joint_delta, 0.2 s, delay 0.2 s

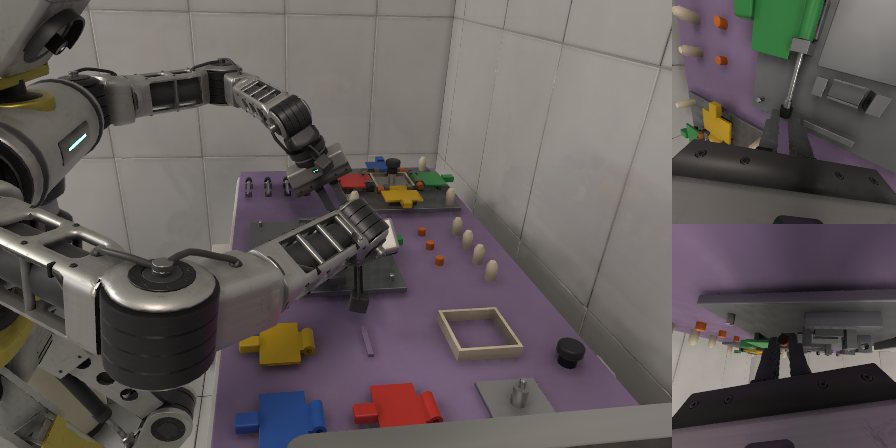R joints 84 39 -93 90 119 -40 -62, 518 -25 49, 15 77 -62, -97 0 -24, 13. L joints 91 41 -92 108 -115 79 -20, 515 147 49, 46 1 -89, -89 0 -46, 14. Torso joints 335. Base. Camera 378 -732 461, 13 89 -44, 99 -13 3

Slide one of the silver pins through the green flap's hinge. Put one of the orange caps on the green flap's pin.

R500500500500500500500487 L499489501496499503506491 B500500500
